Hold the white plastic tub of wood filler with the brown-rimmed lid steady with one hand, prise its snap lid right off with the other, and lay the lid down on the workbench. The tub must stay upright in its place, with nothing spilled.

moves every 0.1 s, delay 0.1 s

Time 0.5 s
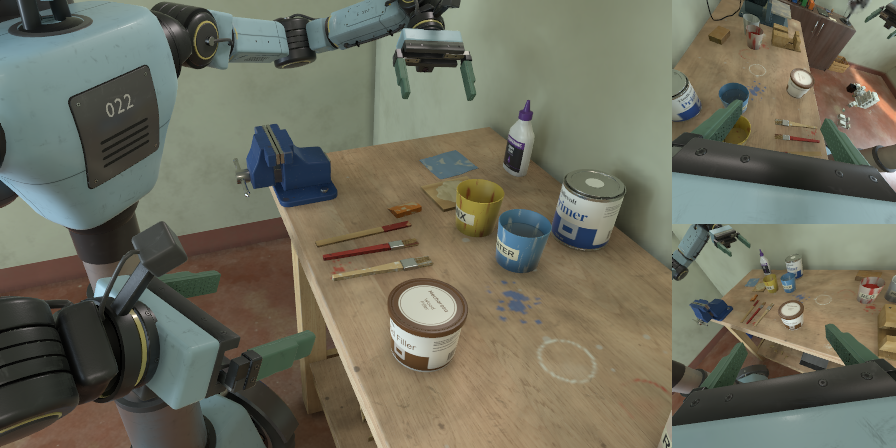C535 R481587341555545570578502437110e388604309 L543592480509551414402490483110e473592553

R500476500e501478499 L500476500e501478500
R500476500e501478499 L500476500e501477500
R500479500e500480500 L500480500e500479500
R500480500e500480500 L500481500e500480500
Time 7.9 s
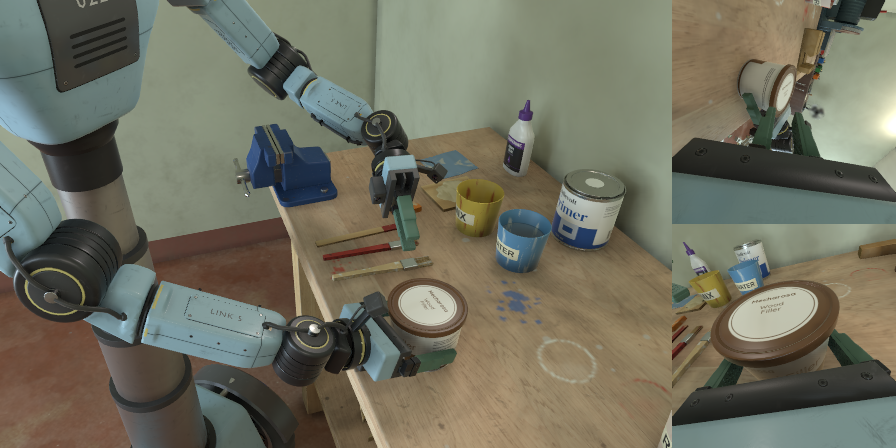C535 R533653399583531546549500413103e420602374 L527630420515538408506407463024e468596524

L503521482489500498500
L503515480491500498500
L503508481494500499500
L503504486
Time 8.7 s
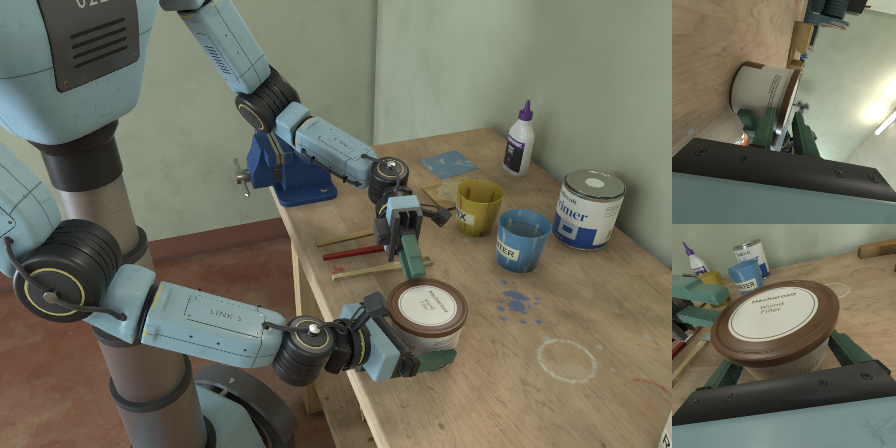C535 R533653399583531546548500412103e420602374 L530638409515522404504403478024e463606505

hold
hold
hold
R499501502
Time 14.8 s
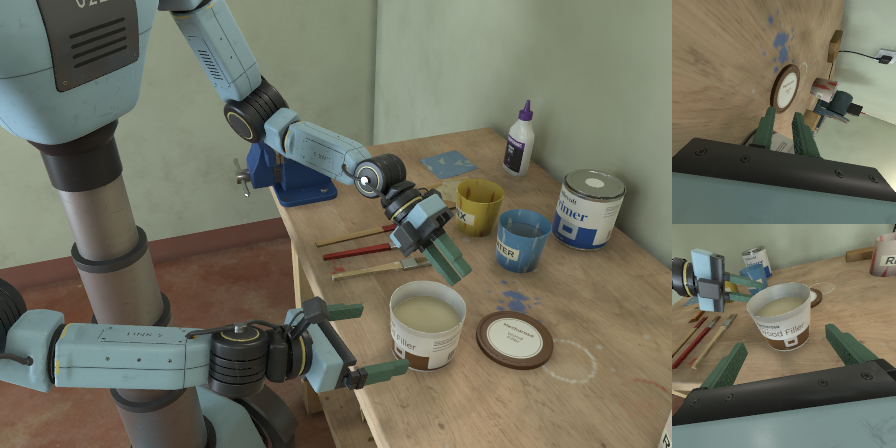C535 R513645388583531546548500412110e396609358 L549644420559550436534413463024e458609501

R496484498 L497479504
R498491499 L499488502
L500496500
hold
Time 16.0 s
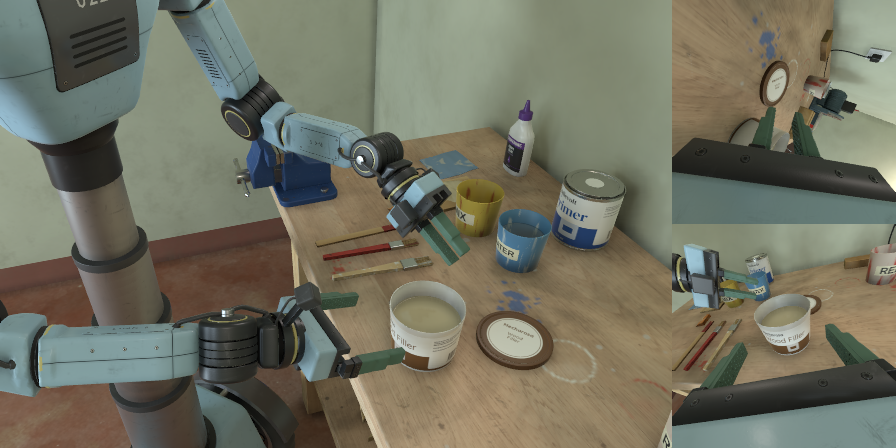C535 R512639387583531546548500412110e393608354 L547636422559550436534413463024e456609503

done
